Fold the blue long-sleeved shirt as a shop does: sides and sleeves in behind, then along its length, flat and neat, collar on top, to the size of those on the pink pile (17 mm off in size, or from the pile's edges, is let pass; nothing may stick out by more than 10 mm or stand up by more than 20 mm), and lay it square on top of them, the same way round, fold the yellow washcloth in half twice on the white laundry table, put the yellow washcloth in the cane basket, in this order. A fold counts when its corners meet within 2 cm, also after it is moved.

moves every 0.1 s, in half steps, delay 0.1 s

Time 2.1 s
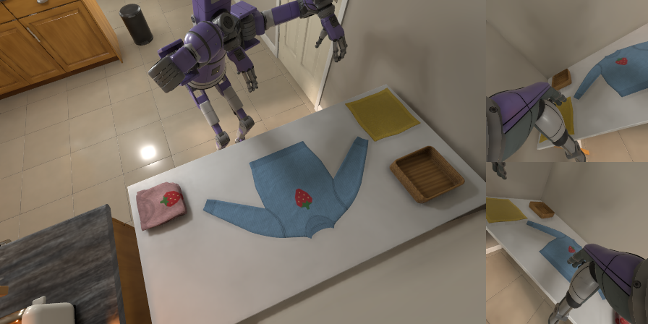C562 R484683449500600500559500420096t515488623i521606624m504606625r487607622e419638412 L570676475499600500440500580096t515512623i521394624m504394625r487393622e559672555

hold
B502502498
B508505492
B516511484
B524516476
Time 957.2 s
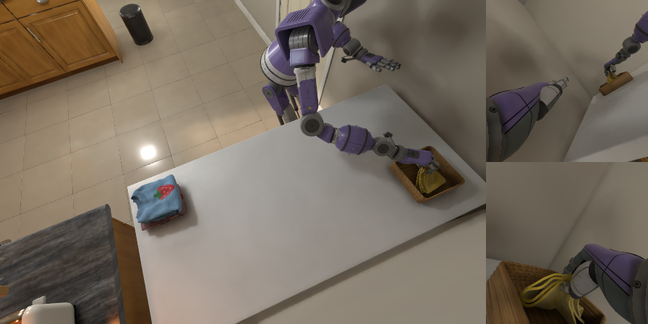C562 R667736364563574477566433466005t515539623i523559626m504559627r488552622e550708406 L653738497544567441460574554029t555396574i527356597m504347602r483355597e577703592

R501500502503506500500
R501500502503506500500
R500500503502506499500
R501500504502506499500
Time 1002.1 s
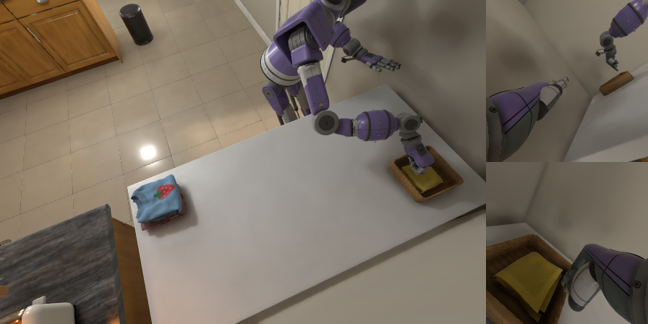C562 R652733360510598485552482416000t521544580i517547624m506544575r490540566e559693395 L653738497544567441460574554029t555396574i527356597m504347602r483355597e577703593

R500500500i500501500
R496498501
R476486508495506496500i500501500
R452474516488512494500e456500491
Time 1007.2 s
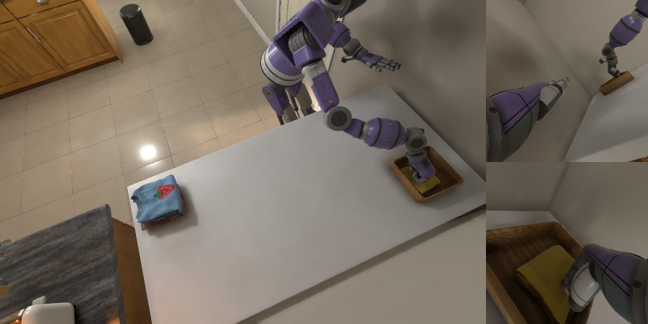C562 R659749359499600500567500425000t521544580i517547624m506544575r490540566e570692398 L653738497544567441460574554029t555396574i527356597m504347602r483355597e577703593

R499500498500498497500i499505502
R499500498
R499496498500500500500
R500492500
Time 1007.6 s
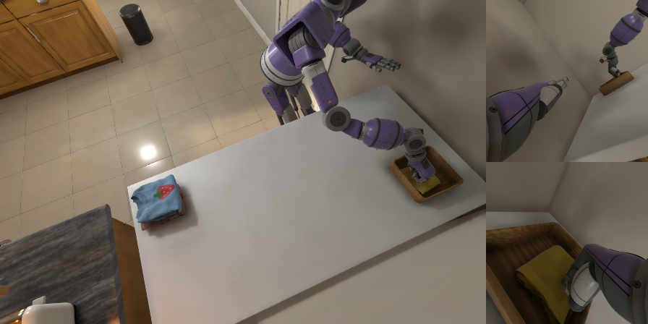C562 R659748359500600500567500426000t521544580i517551625m506544575r490540566e570692398 L653738497545567441460574554029t555396574i527356597m504347602r483355597e577703593

R501488502
R500484500i500498499
R500476500i500497499
R498468501
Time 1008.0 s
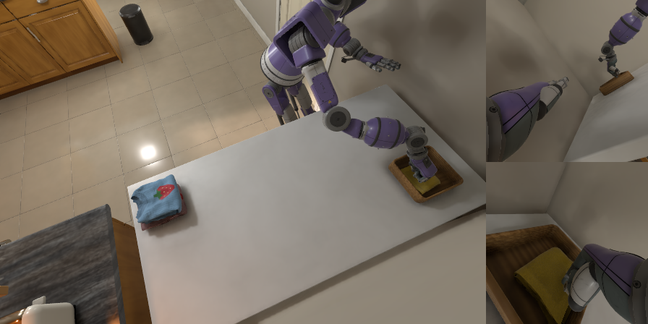C562 R659745359500600500567500426000t521544580i517549625m506544575r490540566e569691397 L653738497544567441460574554029t555396574i527356597m504347602r483355597e577703593

R487456500499502498500
R475450497496504498500i500499500
R466458498491512494500e455494481
R467474503486520488500
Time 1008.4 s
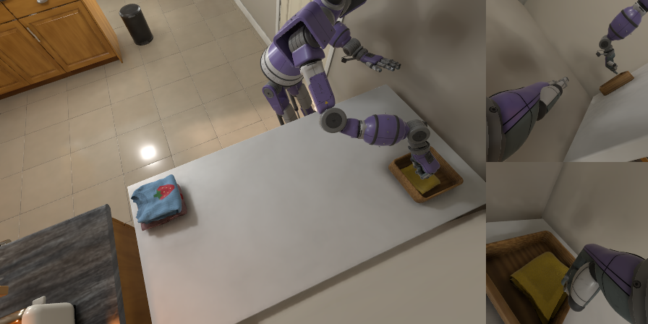C562 R653734359504600494562493422000t521544580i517548625m506544575r490540566e562690393 L653738497545567441460574554029t555396574i527356597m504347602r483355597e577703593

R472488503483520488500
R478494504486518491500
R488496501492512493500
R496500501
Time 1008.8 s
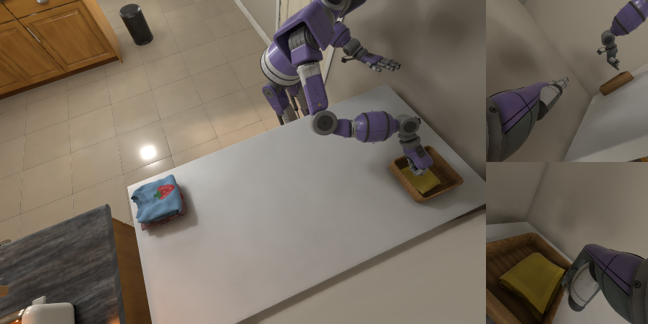C562 R649733359509598485552483416000t521544580i517548625m506544575r490540566e556693393 L653738497544567441460574554029t555396574i527356597m504347602r483355597e577703593

hold
hold
R480484510493504498500
R459466519486512495500
R445458524484516492500
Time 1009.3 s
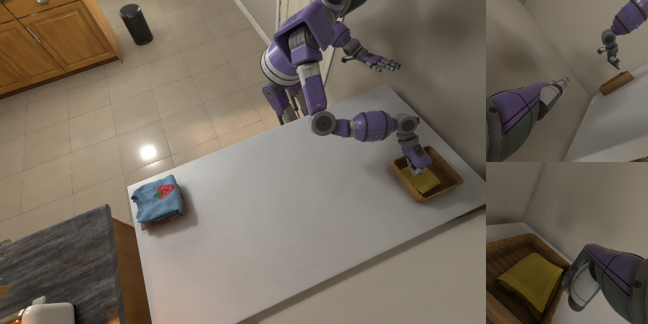C562 R647731360510598481550479416000t521544580i517548625m506544575r490540566e552693393 L653738497544567441460574554029t555396574i527356597m504347602r483355597e577703592

R442456526483516491500
R444460525484516492500
R452466519485514494500e468494494
R471480512490508497500
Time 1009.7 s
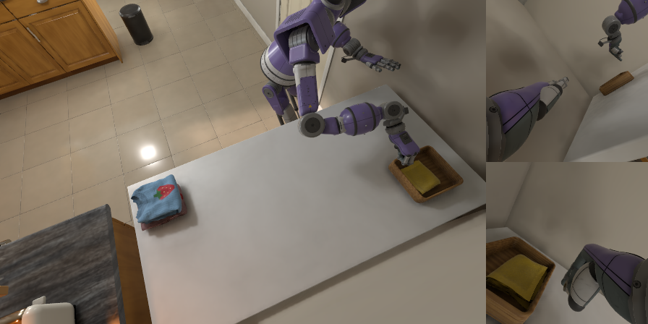C562 R633721366514593467536464414000t521544580i517548625m506544575r490540566e542693392 L653738497544567441460574553029t555396574i527356597m504347602r483355597e577703592

R491492504
hold
hold
R470494507496496498500 L500492500
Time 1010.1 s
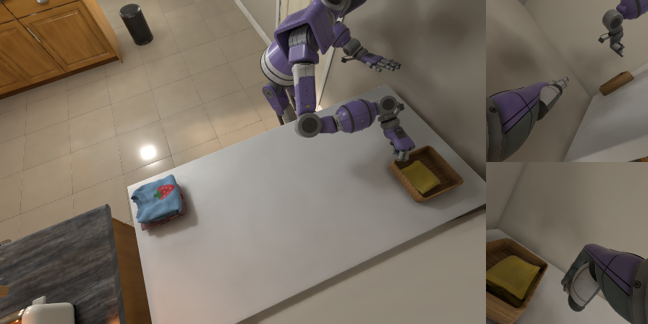C562 R632720366514593465535462414000t521544580i517548625m506544575r490540566e542693392 L653738497544567441460574554029t555396574i527356597m504347602r483355597e577703592

R438486514491492494500 L500482500
R417482520488490494500 L498476501
R411480522485490494500 L498476501
R410478523485488494500e400424488 L500476500
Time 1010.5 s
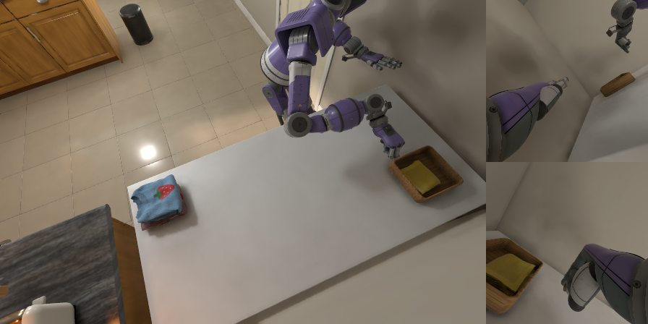C562 R616716370521588458539453421000t521544580i517548625m506544575r490540566e523686390 L653734497544567441460574554029t555396574i527356597m504347602r483355597e577701594

R411480525487488492500e408402487 L500474500
R417482523488490494500 L500476500
R429484519489490496500 L500480500
R461492512493494498500 L500490500
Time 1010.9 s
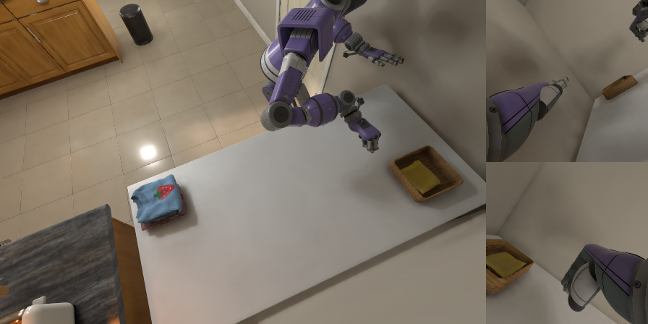C562 R599711375529583452543444429000t521544580i517548625m506544575r490540566e507664388 L653729497544567441460574554029t555396574i527356597m504347602r483355597e578700596

hold
hold
R500500497
hold
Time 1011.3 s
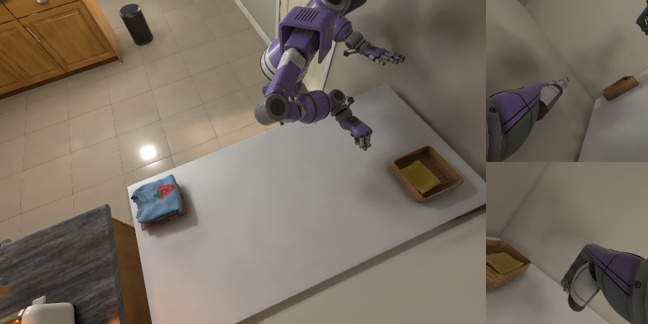C562 R597711375529582451543443430000t521544580i517548625m506544575r490540566e506662388 L653728497544567441460574554029t555396574i527356597m504347602r483355597e578700596

Rt500500508i499509502m500500503r500500501
Rt498492530i499526505m499501520r500498513
Rt496467542i502546502m498522541r498511539
Rt495449534i502544500m498555545r496547554
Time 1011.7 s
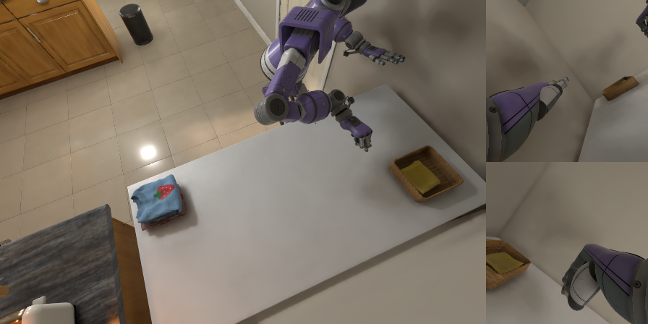C562 R597711375529582451543443430023t518528617i517579629m505552607r489541593e506662388 L653728497544567441460574554029t555396574i527356597m504347602r483355597e578700596

Rt496454515i504534495m499554529r496564541
Rt498472501i503520496m500537509r499549517
Rt499488498m500518500r501523500
Rr501512498
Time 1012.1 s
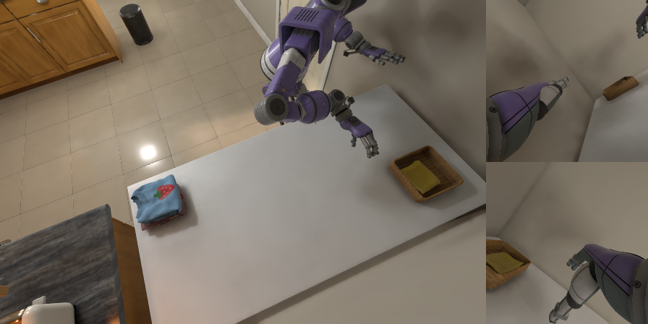C562 R597711375529582451543443430096t515490624i521604625m504601625r487599623e506662388 L653728497544567441460574554029t555396574i527356597m504347602r483355597e578700596

hold
Rm500502500r500505499
hold
Lt503502501i500502502
Lt519519511i498510510m500506506r500502503
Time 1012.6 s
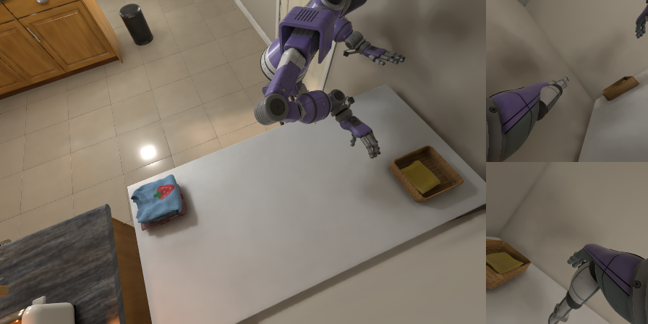C562 R597711375529582451543443430096t515488623i521606624m504606625r487607622e506662388 L653728497544567441460574554029t555396574i527356597m504347602r483355597e578700596

Lt522548530i496518517m500517515r502511511
Lt501576544i495526521m500533520r503521517
Lt457591540i496527517m500535516r504526517
Lt444573523i498520511m500526509r503521511
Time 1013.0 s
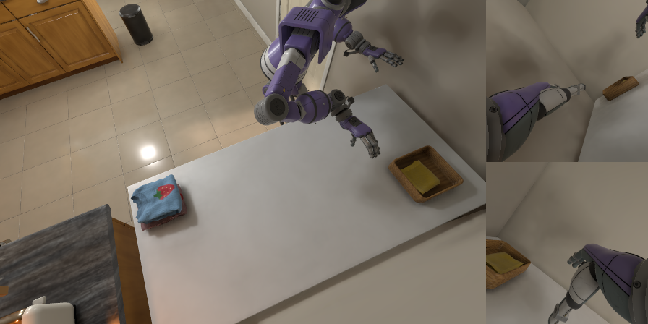C562 R597711375529582451543443430096t515488623i521606624m504606625r487607622e506662388 L653728497544567441460574554062t573453611i522379617m504372620r485370611e578700596

Lt457542505i499511505m500516503r502517507
Lt481519497r501511505
Lt489507498m500504500
hold
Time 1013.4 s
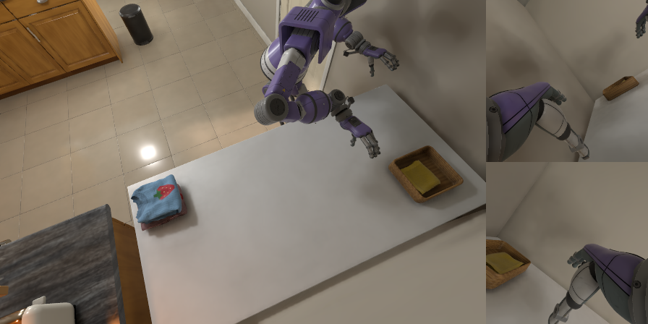C562 R597711375529582451543443430096t515488623i521606624m504606625r487607622e506662388 L653728497544567441460574554096t520511624i521394624m504394625r488392621e578700596

hold
hold
hold
hold
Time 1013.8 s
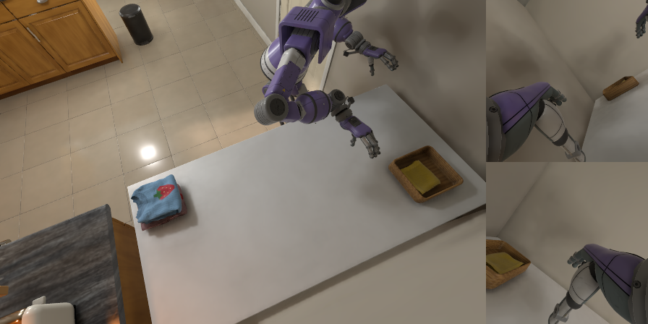C562 R597711375529582451543443430096t515488623i521606624m504606625r487607622e506662388 L653728497544567441460574554096t515512623i521394624m504394625r488393622e578700596

hold
hold
hold
hold
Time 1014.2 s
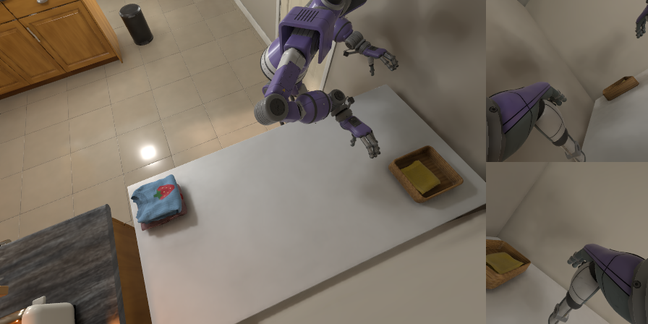C562 R597711375529582451543443430096t515488623i521606624m504606625r487607622e506662388 L653728497544567441460574554096t515512623i521394624m504394625r488393622e578700596

hold
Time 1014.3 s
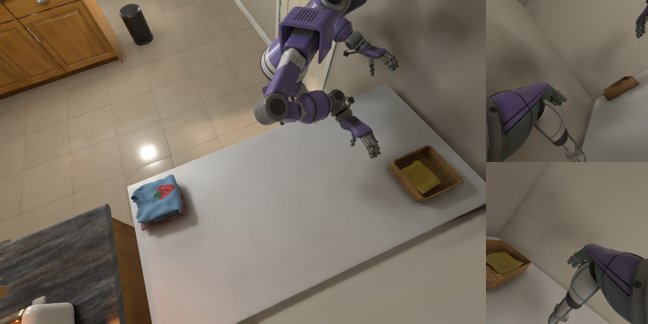C562 R597711375529582451543443430096t515488623i521606624m504606625r487607622e506662388 L653728497544567441460574554096t515512623i521394624m504394625r488393622e578700596

hold
hold
hold
hold
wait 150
done
